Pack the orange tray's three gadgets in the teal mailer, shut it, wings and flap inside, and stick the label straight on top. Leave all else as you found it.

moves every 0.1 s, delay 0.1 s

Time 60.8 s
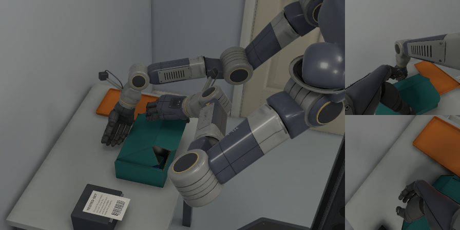C541 R445758511462555426487576564017t515531624i521562625m504563625r487563622l473565610e548704539 L496729510492590544596519477096t515509624i521397625m504398625r487397621l472398604e512679405

L500501500t500486500i500510500m500513500r500513500l500509504
L499502500500500499500t500487500i500511500m500513500r500513500
L499502500499501497500t500489500i500510499m500512500r500512500l500507503
L499502500499501497500t500494500i500509500m500505500r500506500l501508502
L498503500499500497500i500505500m500504500r500504500
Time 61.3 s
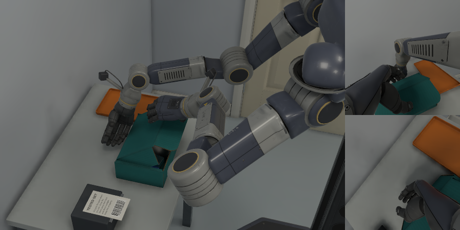C541 R445758511462555426487576564017t515531624i521562625m504563625r487563622l473565610e548704539 L496730510496590543596516476064t515492624i521412625m504414625r487414621l472409609e511678404

L498504500499500496500t500496500i500501500m500501500
L498504500499500496500t500491500i500503500m500502500
L498504500499500496500t500500501i500501500m500501500
L498503500499501497500t500503500
L499503499499501498500
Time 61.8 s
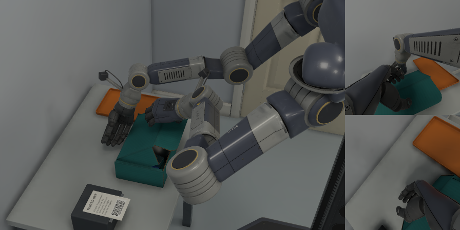C541 R445758511462555426487576564017t515531624i521562625m504563625r487563622l473565610e548704539 L494733510503591541597508476058t515489625i521416625m504416625r487415621l473413609e511677404

L499502499499500498500
L499502500
L499506501502500505500e503507500
L499511501503500512500
L498514501504500516500
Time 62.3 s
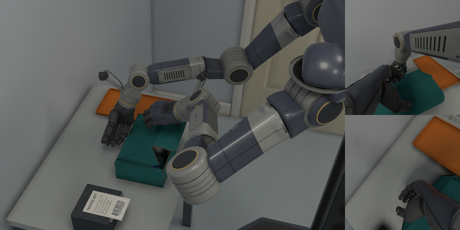C541 R445759511462555426487576564017t515531624i521562625m504563625r487563622l473565610e548704539 L493736510497590543596515476061t515491624i521416625m504416625r487415621l473413609e512680404

L497515501505500516500
L494515502503500510500t500498500
L491514503501500504500
L489513504500500500500t499496500
L489512504500500499500e497500506
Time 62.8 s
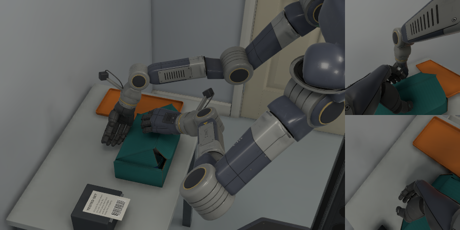C541 R445758511462555426486576564017t515531624i521562625m504563625r487563622l473566610e547704539 L489743511484587546593529476064t516494624i521416625m504416625r487415621l473413609e518689404

Rl499500499 L494512501501499502500t499494500e502506503
L501513499501499507500t499493500e512516500
L505513498502500509500t498491500e518521498
L506513498503500510500e519520498
L507513498503499510500t498491501e518519499
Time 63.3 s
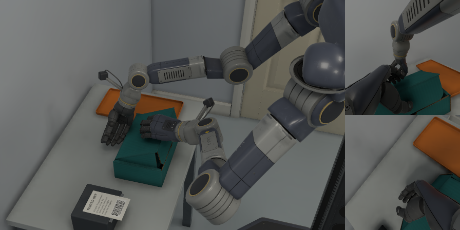C541 R445758511462555426486576564017t515531624i521562625m504563625r487563622l474565609e547703539 L489750511476584549589539477062t516492624i521416625m504416625r487415621l473413609e524696404

Rl498500501 L507512498502499509500t497492501
L505508499499500500500
Rl497499501 L502504499497500490500
L501503500496500484500t496496500m499505500r500506501l499500500
Rl498499500 L501505500495499482500t499496499i500502500m499502500r500502501l499501500
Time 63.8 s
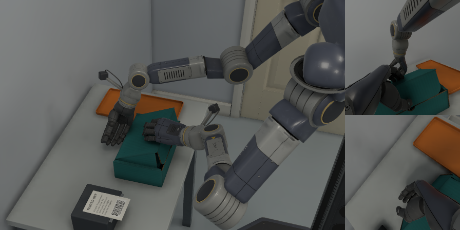C541 R445758511462555426486576563017t515531624i521562625m504563625r487563622l472565610e547703539 L491750510479585548591535477060t514489625i521415625m505411625r488409621l473413609e524696404

L502510500495499481500t501494499i500504500m499503500
L503515500495500481500r499502501
L504520500495500482500r498502501l499502501e481482511
R501500500 L505526500495500483500r498503501
R500496501 L506528500496500486500t500497500r498503501
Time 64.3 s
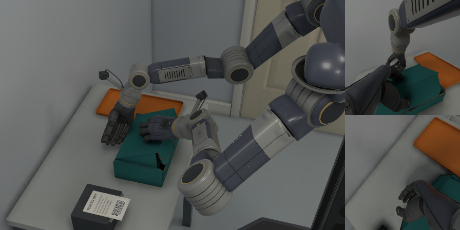C541 R445758511462555426485576563017t515531624i521562625m504563625r487563622l473565609e547703539 L490750510497591542596515475060t515486624i522416625m507406623r490403621l474413609e515687406

R498490503l497499499 L507527499r498503501l498502500
R496484505 L510519495499500494500t500498500l498501500
R494480505l499500500 L513509492501500500500i499504500r497503501l498502501
R495480504l501501500 L514498489502500503500t500498500i499506500r498503501l498504501
R498482502l502501500 L512490489503500505500e510502487
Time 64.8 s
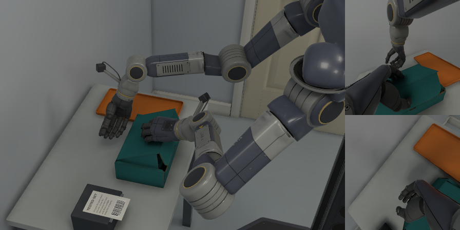C541 R443750513462555426487576563017t515531624i521562625m504563625r487563622l471565609e546702540 L493750508492590544595521475059t516486624i522416625m505407625r488403621l473413609e520690402

R501489500 L508490494502500504500t499495499m499506500r500502500l499501500e505499493
L504495498i500503500m500503500l500501500
R501500501 Lm500504500
L500500501r500501500
Lt499500500
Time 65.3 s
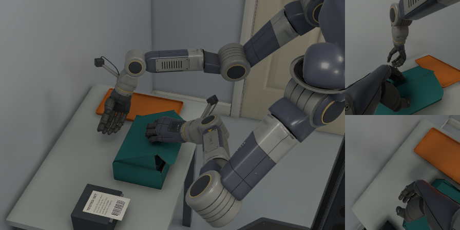C541 R443747513462555426487576564017t515531624i521562625m504563625r487563622l473566609e545701540 L494747506488588545594525476051t516483624i521421625m504414625r488405621l473415609e521690400

Lt499501500i500499500m500502500l500501500
R501504499 L502499501500500499500t499503501i500497500m500500501l499499500
R500513496 L503496501499500497500t499512502i500490502m500493501r500496500l500495499
R500520494500501500500 L503494501499500496500t500520501i500481501m500486500r500493500l499486496
R501524493 L503493501499500495500t500520499i500481499m500485499r500493500l500485495
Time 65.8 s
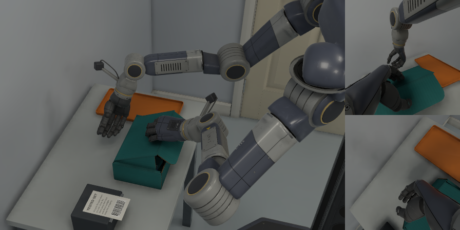C541 R442752512461555426487576564017t515531624i521562625m504563625r487563622l473566609e545701539 L495745506492589544595521476072t515495626i521409627m504407626r488402622l473409608e520688400

R503520493500501500500 L503492501499500496500t500513498
R507511495 L504492501499500496500m500496500r500498500
R508505498 L506494501t500503500
R506501500 L508495500500500500500
L508497499500500502500
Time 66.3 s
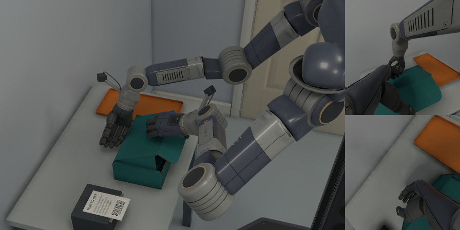C541 R444759509461555426488576564017t515531624i521562625m504563625r487563622l473566609e546703537 L497742507496590543596516475096t515509624i521398625m504398625r488397622l473399604e518686401

L508499498501500504500
Rl500500501 L509500498501500505500
L509500498501500505500e505506499
L506499499501500503500
hold
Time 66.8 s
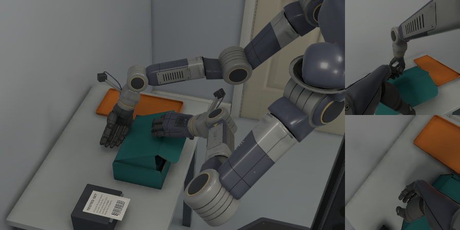C541 R444759509461555426488576564017t515531624i521562625m504563625r487563622l473566610e546703537 L501742506490589545594523476096t515509624i521398625m504398625r488397622l473399604e520689400

Rl499499500 L502500501
hold
L501500500500500501500
hold
Rl500500499
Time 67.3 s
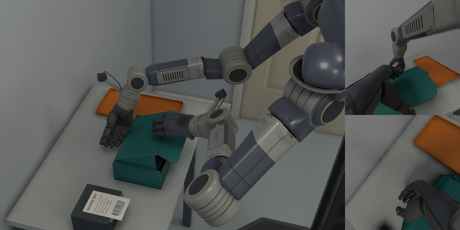C541 R444759509461555426488576564017t515531624i521562625m504563625r487563622l472565610e546703537 L501742506489589545594524476096t515509624i521398625m504398625r488397622l473399604e521689399

L501504500501500503500
L501511501503500509500
R502500500 L501516501504500514500
L502517502504500515500e517521503
L499515502503500512500
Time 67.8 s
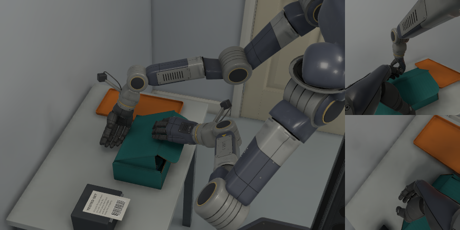C541 R444759509461555426488576564017t515531624i521562625m504563625r487563622l473565609e546703537 L500748506474583549588541477096t515509624i521398625m504398625r488397622l473399604e528697400

L494511504502500506500
L489508504
L487506504500500501500
Rl500501501 L485504504500500500500
L484502505500500498500t500497501
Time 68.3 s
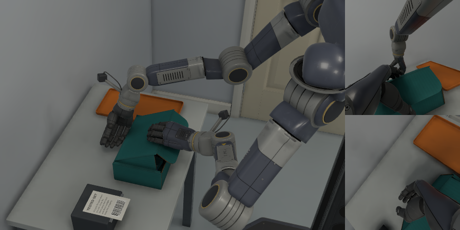C541 R444759509461555426488576564017t515531624i521562625m504563625r487563622l473565609e546703537 L495752508469581550586546478096t515511623i521398625m504398625r488396621l473399604e529699401

L482500505498500495500
Rl499500500 L481498505497500491500t500494502r499502501e482486507
L482498505497499489500t500493502i499504501m500502500l500502501e479482508
Rl499499500 L484498505497500489500t500492502i499505501m500503500l500504502
L491496502499500495500m500502500
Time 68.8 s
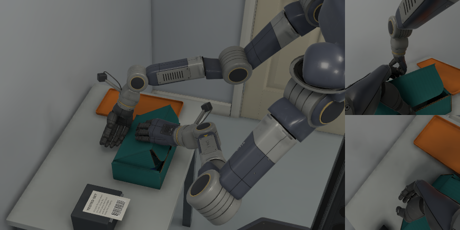C541 R444759509461555426487576564017t515531624i521562625m504563625r487563622l473566609e546702537 L486752510482587546592532476096t515512623i521401626m504398625r488396622l472401605e520693405

R502500500500501500500l498499500 L503494498503500507500t501491503i500503501
L515491494505500517500t500487503i500505500m500504500l500502501e525522488
L522488491507500522500t500498501i501495499m500498500l500496498e529523488
L522487492508500525500e526519492
L521487495509500526500t499504499e518515499
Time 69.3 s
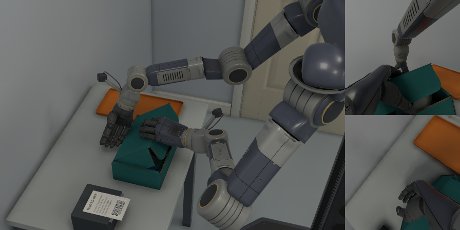C541 R444759509461556427488576564017t515531624i521562625m504563625r487563622l472565609e546703537 L491746507457574552578559479093t516507625i521399626m504398625r487398622l472400604e530701401

Rl499500499 L521488496509500526500m500499500
R501499500 L520488496508500526500
L521485496507500523500
L523481495505501517500
L517483496501500504500
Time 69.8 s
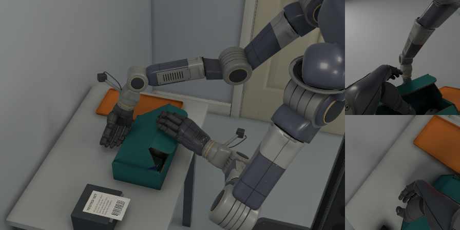C541 R444759509461555427488576564017t515531624i521562625m504563625r487563622l472565608e546703537 L501737505432543560545588488096t515509624i521398625m504397625r487398622l472399604e534705403

L505489499497500488500
L497493501494500478500
Rl500500501 L494495502493500474500
L494496502492500474500
L494496502492500475500
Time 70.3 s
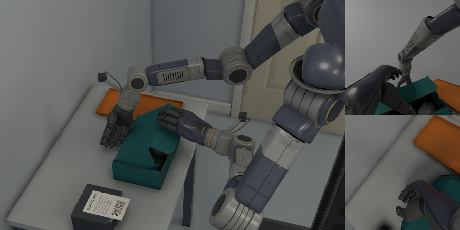C541 R444759509461555427488576564017t515531624i521562625m504563625r487563622l472565609e547703537 L501735505453570554574564481096t515509624i521398625m504397625r487398622l472399604e534700397

L493494502493500475500e487487499
L492491503493500474500e477481504
L490489504493500476500e471476507
L488488505494500480500
L490489504496500487500
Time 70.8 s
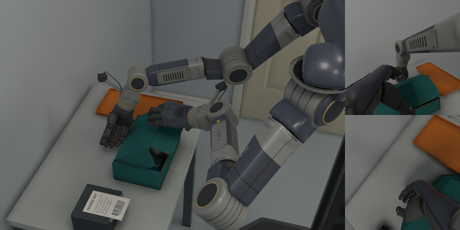C541 R444759509461555427488576564017t515531624i521562625m504563625r487563622l472565609e547703537 L496731507489589545594524476096t515509624i521398625m504397625r487398622l472399604e522690398

L496494502499500494500
hold
hold
hold
hold
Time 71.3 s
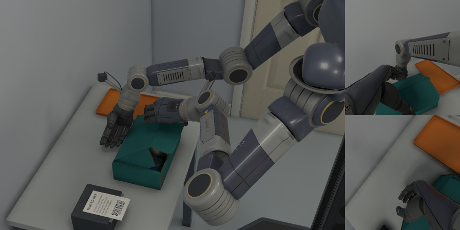C541 R444759509461555427488576564017t515531624i521562625m504563625r487563622l472565609e547703537 L495729507494589544595519476096t515509624i521398625m504397625r487398622l472399604e520688399

hold
Rl501500500 L502501501
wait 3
Rl499500500 L500500500t500491500i500509500m500508500r500507500l500503502
L499501501499500499500t500487500i500513500m500512500r500511500l500506503
L499502501t500488500i500511500m500512500r500511499l500506503
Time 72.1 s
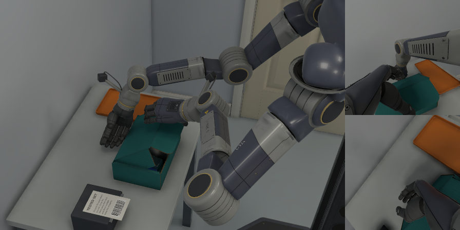C541 R444759509461555427488576564017t515531624i521562625m504563625r487563622l473565609e547703537 L495730507494590544595518476086t515503625i521404626m504402625r487402622l472400605e520688399

L499503500499501499500t500490500i500509500m500511500r500511499l500508503
L498504500499501498500t500492500i500505500m500503500r500507500l500509503
L497503500500501498500t500496500i500502500m500502500r500503500l500501500
L498503501500501498500t500494500i500502500m500502500r500501500l500504501
L498504500499500498500t501484499i499508500m500506500
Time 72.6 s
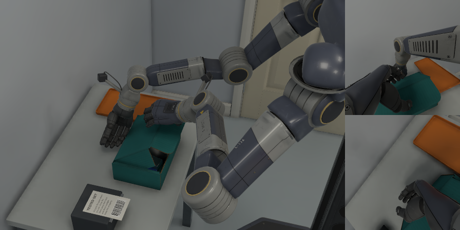C541 R444759509461555427488576564017t515531624i521562625m504563625r487563622l472565609e547703537 L494732507497590543595515474062t515490624i521415626m504413625r487414622l472411609e519687399

L499503500499500498500t500498500i500502500m500501500
L499502501499500498500t500506500i500499500m499500500
L499502501m500499500
L500502500500501499500
L501501500
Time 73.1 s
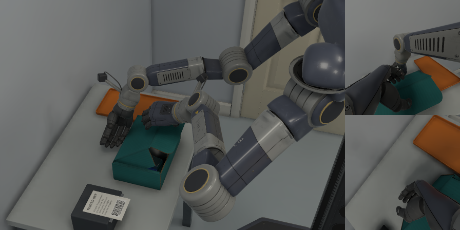C541 R444759509461555427488576564017t515531624i521562625m504563625r487563622l472565609e547703537 L492734507501591542596511474059t515490624i521416626m504416625r487415621l472413609e518685400

hold
hold
hold
L499505501501500505500
L498511501503500510500e513517498
L498514501504500512500e518522498
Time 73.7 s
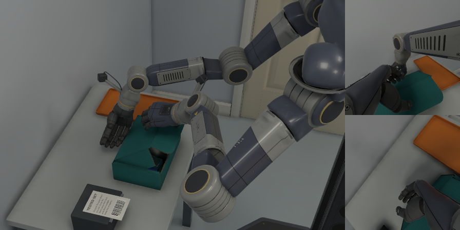C541 R444759509461555427488576564017t515531624i521562625m504563625r487563622l472565609e547703537 L491736507497590543595516473060t515491624i521416626m504416625r487415621l472413609e521689399

L497515501503499511500e519523499
L494515503502499507500e512516502
L491514504501500502500t499498500e503507505
L490512504500500499500
L490510503499500498500t499496500
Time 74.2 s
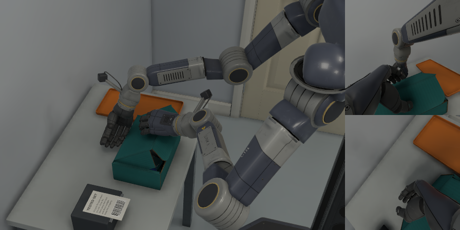C541 R444759509461555427488576564017t515531624i521562625m504563625r487563622l472565609e546703537 L488743509487588547593528474063t515494624i521416626m504416625r487415621l472413609e525695400

L494506502t499494500
Lt499493500
Rl500500499 Lt499492500
hold
L499500500t499491500
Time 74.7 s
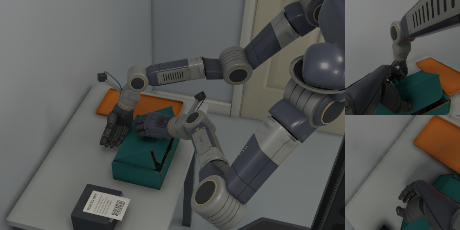C541 R444758509461555427488576564017t515531624i521562625m504563625r487563622l474565609e546703537 L486745509488588546593526474063t516494624i521416626m504416625r487415621l472413609e524695401

L501505499501499504500
Rl498500500 L504511499502499508500t498491500
L506514498503500509500t498492500
Rl498500501 L506513498503500510500t498492500
L507513497503499511500
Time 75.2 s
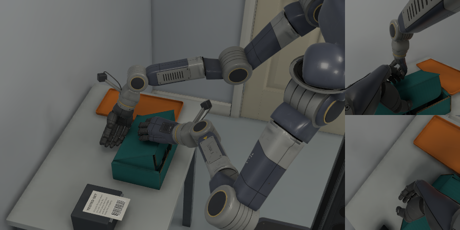C541 R444758509461555427487576564017t515531624i521562625m504563625r487563622l473565609e546703537 L488750509478584549589538475059t516490624i521416626m504416625r487415621l472413609e535704400

Rl498500501 L508511497503499510500
L506506498500500501500
L502501499497500491500t498497500
L499498500496500486500
L500499500495500483500t498497500r500502501
